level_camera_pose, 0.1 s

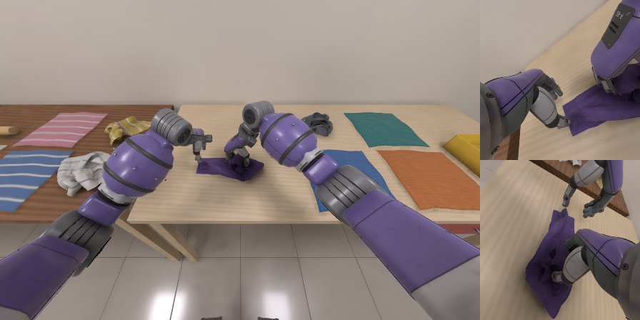R 1 463 399, 25 96 -9, -90 27 33, 29, tips 15 25 124, 21 69 125, 4 69 125, -12 69 122. L -146 426 418, 0 100 1, 0 1 -100, 50, tips 14 -14 124, 21 -79 125, 4 -79 126, -13 -80 121. Base. Head 0 48. Camera 1290, 0 74 67, 100 0 0
R500616350525596491410527533029t500500500i500500500m500500500r500500500 L464606354500600501500501400050t500500500i500500500m500500500r500500500 B500500500 E500500

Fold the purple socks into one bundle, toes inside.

R500615350525596491410527533030 Lm500499500
